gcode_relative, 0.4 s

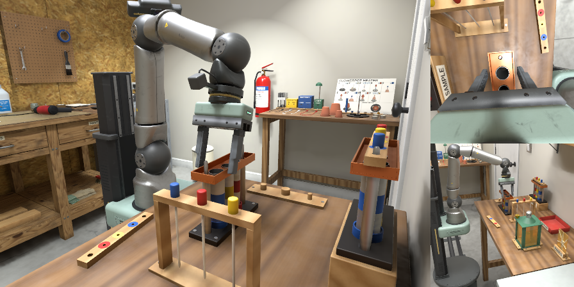R 410 -188 142, 0 -29 -96, -100 0 0, 66. Camera 691 -622 312, -53 81 -24, 84 54 -2

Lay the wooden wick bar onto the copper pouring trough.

G91 G1 X-19.6 Y-15.9 Z49.4 A-0.1 B0.0 C1.2 S47.5
